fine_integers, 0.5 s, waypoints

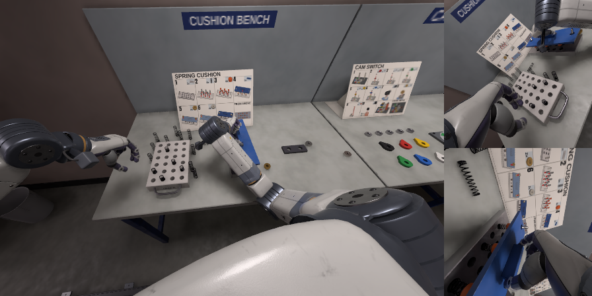R 526 -298 108, -17 -66 -73, 96 -26 1, 50, tips 15 2 125, 16 91 126, 7 45 63, -10 43 56, -22 41 51. L 494 127 192, 0 0 -100, -70 72 0, 25, tips 15 -27 124, 24 -67 125, 6 -67 126, -10 -40 66, -21 -39 59. Base. Camera 121 -32 586, 59 -27 -76, -41 -91 0
52567,-29829,10819,20394,15551,-8002,5034,1476,223,12536,1559,9062,12647,650,4452,6273,-1038,4299,5619,-2197,4140,5095,49373,12702,19225,11766,-29087,17,2520,1488,-2691,12439,2356,-6720,12512,602,-6702,12558,-1022,-4015,6574,-2115,-3936,5919,0,0,0

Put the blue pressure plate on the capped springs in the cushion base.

52550,-29814,11814,20400,15563,-8028,5723,1465,-206,12535,1552,9451,12646,652,4459,6273,-1074,4250,5590,-2128,4160,5162,49330,12704,19236,11767,-29091,22,2561,1505,-2698,12441,2351,-6709,12509,600,-6696,12560,-1029,-4005,6572,-2148,-3936,5853,-2,3,-2
